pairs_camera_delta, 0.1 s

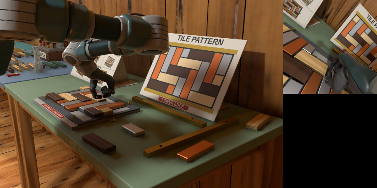R -148 22 1132, 2 96 29, 80 -19 57, 0, tips 18 37 106, 19 57 108, 6 43 75, -10 40 66, -22 39 60. Base. Camera 1232, -2 -96 -29

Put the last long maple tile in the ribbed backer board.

position x=+0 y=+9 z=+3 rotation rx=+0.2 ry=+0.0 rz=+0.0 thumb thumb_x=+0 thumb_y=+1 thumb_z=-1 index index_x=+0 index_y=+0 index_z=+0 middle middle_x=+0 middle_y=+0 middle_z=+0 ring ring_x=+0 ring_y=+0 ring_z=+0 little little_x=+1 little_y=-1 little_z=-1
